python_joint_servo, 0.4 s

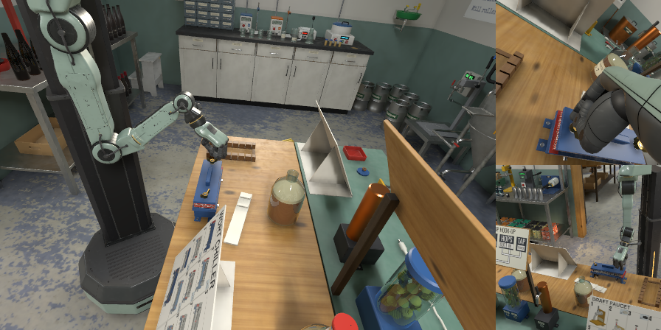R joints -73 -4 132 -17 -95 23, 246 388 122, 0 0 -100, 73 68 -1, 0, tips 27 53 97, 24 55 148, 8 52 89, -13 48 80. Torso joints 665. Base. Camera 1025 2 757, -65 46 -61, 52 85 9
arm.servo_j([-1.270, -0.063, 2.301, -0.302, -1.660, 0.404])
arm.gripper.move(0.000)
arm.move_thumb(0.027, 0.053, 0.097)
arm.move_index(0.024, 0.055, 0.148)
arm.move_middle(0.008, 0.052, 0.089)
arm.move_ring(-0.013, 0.048, 0.080)
torso.move(0.665)
base.move(0.000, 0.000, 0.000)

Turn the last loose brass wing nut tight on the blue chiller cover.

arm.servo_j([-1.183, -0.107, 2.342, -0.255, -1.634, 0.341])
arm.move_thumb(0.028, 0.054, 0.097)
arm.move_index(0.023, 0.057, 0.149)
arm.move_ring(-0.014, 0.048, 0.080)
